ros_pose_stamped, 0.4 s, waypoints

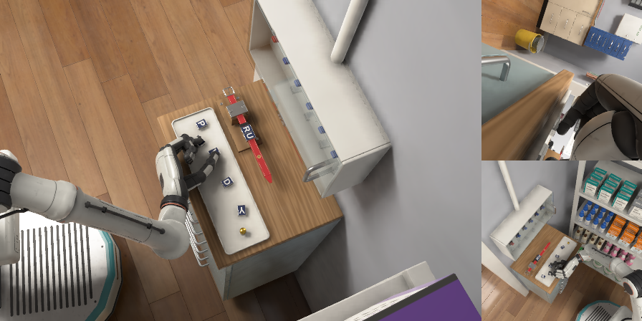R 690 91 29, 76 56 -32, -61 79 -6, 22, tips 21 36 176, 22 97 178, 9 61 105, -14 57 94, -30 56 85. Base. Camera 652 -423 1361, 9 33 -94, 99 -16 4
pose: {position: {x: 0.6904, y: 0.0912, z: 0.0288}, orientation: {x: -0.278, y: 0.764, z: 0.163, w: 0.559}}
gripper: {position: 0.0221}
thumb: {thumb_x: 0.0210, thumb_y: 0.0357, thumb_z: 0.1765}
index: {index_x: 0.0218, index_y: 0.0970, index_z: 0.1783}
middle: {middle_x: 0.0087, middle_y: 0.0613, middle_z: 0.1054}
ring: {ring_x: -0.0140, ring_y: 0.0572, ring_z: 0.0938}
little: {little_x: -0.0302, little_y: 0.0559, little_z: 0.0847}
base: {forward: 0.0000, left: 0.0000, turn_left: 0.000}

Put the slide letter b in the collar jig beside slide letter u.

pose: {position: {x: 0.6761, y: 0.0980, z: 0.0272}, orientation: {x: -0.278, y: 0.766, z: 0.162, w: 0.557}}
gripper: {position: 0.0222}
thumb: {thumb_x: 0.0205, thumb_y: 0.0356, thumb_z: 0.1765}
index: {index_x: 0.0206, index_y: 0.0967, index_z: 0.1772}
middle: {middle_x: 0.0083, middle_y: 0.0618, middle_z: 0.1052}
ring: {ring_x: -0.0141, ring_y: 0.0572, ring_z: 0.0931}
little: {little_x: -0.0298, little_y: 0.0560, little_z: 0.0849}
base: {forward: 0.0001, left: -0.0002, turn_left: 0.000}
